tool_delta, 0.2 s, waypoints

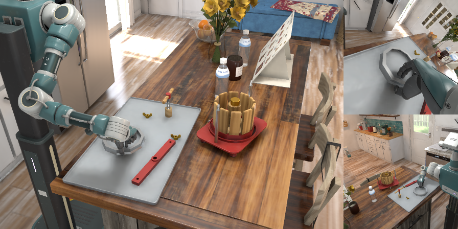R -202 877 1065, 0 100 9, 3 -9 100, 29, tips 15 24 124, 23 69 125, 6 69 126, -10 40 66, -22 39 60. Base. Camera 904, -1 56 83, 100 2 0

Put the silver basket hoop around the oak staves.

R500499503500500500501t500500500i500500500m500500500l501500500 B500500500
